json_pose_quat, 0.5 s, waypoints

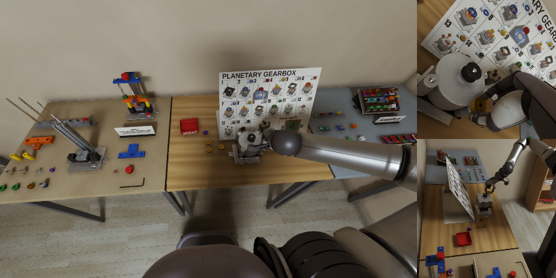R 435 -237 126, 0 0 -100, 97 -23 0, 11, tips 13 23 105, 13 55 105, 6 37 59, -8 34 52. Base. Camera 120 -8 668, 55 -4 -83, -7 -100 0
{"arm": {"position": [0.435, -0.237, 0.126], "rotation": [0.001, 0.783, 0.621, 0.000], "gripper": 0.011, "thumb": [0.013, 0.023, 0.105], "index": [0.013, 0.055, 0.105], "middle": [0.006, 0.037, 0.059], "ring": [-0.008, 0.034, 0.052]}, "base": [0.000, 0.000, 0.000]}

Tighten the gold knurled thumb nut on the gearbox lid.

{"arm": {"position": [0.434, -0.238, 0.126], "rotation": [0.000, 0.997, 0.079, -0.001], "gripper": 0.000, "thumb": [0.014, 0.032, 0.102], "index": [0.014, 0.046, 0.103], "middle": [0.006, 0.037, 0.054], "ring": [-0.008, 0.035, 0.049]}}
